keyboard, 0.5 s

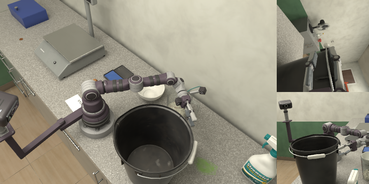R 211 745 509, 18 4 -98, 2 -100 -4, 28. Camera 1891, 1 75 66, 100 -1 0

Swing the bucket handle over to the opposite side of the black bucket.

> a16 r8 s13 k2 e4 x18
